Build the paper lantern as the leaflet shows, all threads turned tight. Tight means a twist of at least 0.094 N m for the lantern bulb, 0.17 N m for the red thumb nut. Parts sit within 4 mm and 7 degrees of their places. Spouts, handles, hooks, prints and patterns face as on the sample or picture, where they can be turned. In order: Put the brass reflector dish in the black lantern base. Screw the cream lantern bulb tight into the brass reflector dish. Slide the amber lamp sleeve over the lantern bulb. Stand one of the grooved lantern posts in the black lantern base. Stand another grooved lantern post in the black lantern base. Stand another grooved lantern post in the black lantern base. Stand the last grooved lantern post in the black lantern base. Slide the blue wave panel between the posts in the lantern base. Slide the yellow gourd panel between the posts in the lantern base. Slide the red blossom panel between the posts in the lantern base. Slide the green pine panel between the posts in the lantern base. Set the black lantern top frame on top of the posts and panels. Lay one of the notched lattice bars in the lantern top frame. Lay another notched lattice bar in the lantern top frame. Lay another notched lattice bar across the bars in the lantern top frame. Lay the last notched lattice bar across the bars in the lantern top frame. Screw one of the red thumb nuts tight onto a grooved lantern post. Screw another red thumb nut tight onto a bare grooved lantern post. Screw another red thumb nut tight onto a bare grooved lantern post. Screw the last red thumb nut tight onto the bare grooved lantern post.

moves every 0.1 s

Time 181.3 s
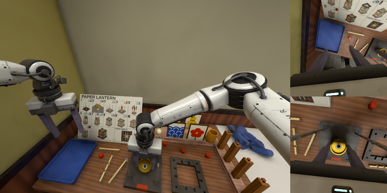C530 R500631313500600500599500485061e568531313 L420588324500600500596500528080e395509254

hold
hold
R500505500
R500509500
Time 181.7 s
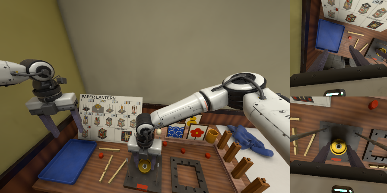C530 R500632313500600500599500485061e568532313 L420588324500600500596500528080e395509254

R500509500
R500506500
R500504500
hold
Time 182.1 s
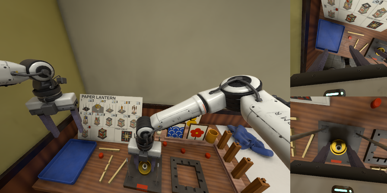C530 R500635313500600500599500485061e567534313 L420588324500600500596500528080e395509254

hold
R500501500500500500511
hold
hold
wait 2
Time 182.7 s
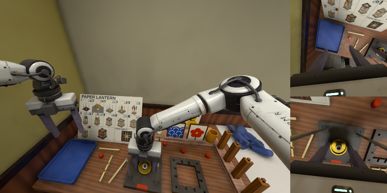C530 R500635313500600500599500485072e567534313 L420588324500600500596500528080e395509254

hold
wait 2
R500485500
R502470501500501500500
R509462507500503500500e514478495
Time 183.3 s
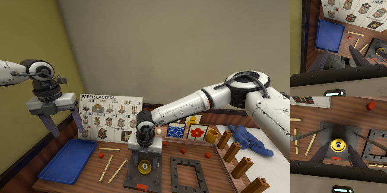C530 R501627313500600500599500484072e569530312 L420588324500600500596500528080e395509254

R519462515500506500477e524477492
R529471523500511500500
R536481529500516500500
R537486536500517499500
